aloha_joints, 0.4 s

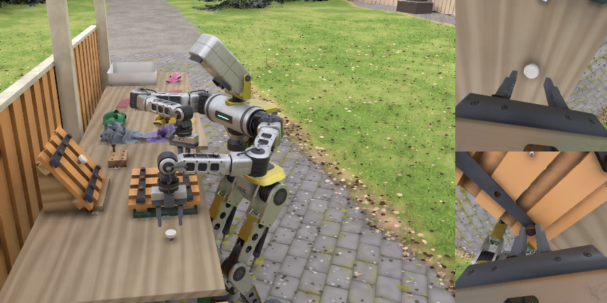R joints 97 23 -88 127 97 -89 72, 287 -35 99, 3 1 -100, 51 -86 0, 18. L joints 84 42 -78 69 83 -95 -93, 551 299 68, 0 0 -100, -88 48 0, 55. Torso joints 367. Base. Camera 1168 1409 818, -56 -74 -37, -80 61 1
[1.470, 0.730, -1.368, 1.196, 1.450, -1.666, -1.619, 0.50, 1.702, 0.407, -1.544, 2.208, 1.687, -1.558, 1.264, 0.17, 0.367, 0.000, 0.000, 0.000]

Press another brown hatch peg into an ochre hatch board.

[1.471, 0.727, -1.368, 1.190, 1.450, -1.667, -1.622, 0.50, 1.661, 0.405, -1.588, 2.211, 1.628, -1.534, 1.265, 0.00, 0.366, 0.000, 0.000, 0.000]
